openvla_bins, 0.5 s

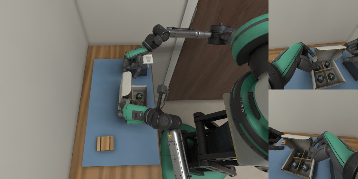R -16 -65 780, -13 94 32, -99 -13 -3, 12, tips 15 28 124, 15 66 124, 7 44 70, -10 40 63, -22 40 58. L -19 56 712, -13 -19 97, 99 -5 13, 12, tips 15 -29 124, 15 -67 125, 7 -43 70, -10 -39 64, -21 -38 58. Base. Camera 799, 1 -50 -87

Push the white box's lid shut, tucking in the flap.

124 125 128 135 113 96 24 128 131 128 128 127 129 128 128 131 128 128 130 129 127 129 124 130 126 119 149 157 24 128 126 129 127 129 129 128 128 131 128 128 130 128 127 129 128 128 128
